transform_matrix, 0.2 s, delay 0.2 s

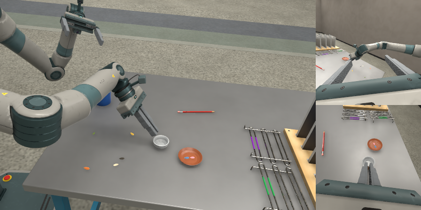R 762 -73 64, 59 -19 -79, -31 -95 0, 7. L 471 208 303, 37 -93 -9, -84 -37 38, 128. Camera 737 -791 703, 4 81 -58, 100 -1 6
right matrix: 0.749 -0.309 0.586 0.762 -0.245 -0.951 -0.187 -0.073 0.615 -0.003 -0.789 0.064; gripper: 0.007
left matrix: 0.389 -0.845 0.368 0.471 0.066 -0.373 -0.926 0.208 0.919 0.385 -0.089 0.303; gripper: 0.128

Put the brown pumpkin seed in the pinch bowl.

right matrix: 0.750 -0.307 0.587 0.768 -0.244 -0.952 -0.186 -0.075 0.615 -0.004 -0.788 0.055; gripper: 0.006
left matrix: 0.388 -0.845 0.369 0.471 0.066 -0.374 -0.925 0.208 0.919 0.383 -0.089 0.303
